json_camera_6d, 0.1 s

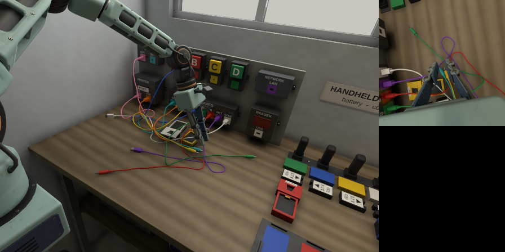R 45 41 775, 28 90 34, -46 43 -77, 23. Base. Camera 1307, 8 -85 -52
{"arm": {"position": [0.045, 0.041, 0.775], "rotation": [0.841, -0.061, -0.537, -0.463, 0.434, -0.773], "gripper": 0.023}, "base": [0.000, 0.000, 0.000]}

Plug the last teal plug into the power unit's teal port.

{"arm": {"position": [0.028, 0.034, 0.791], "rotation": [0.888, -0.201, -0.413, -0.279, 0.480, -0.832], "gripper": 0.023}, "base": [0.000, 0.000, 0.000]}
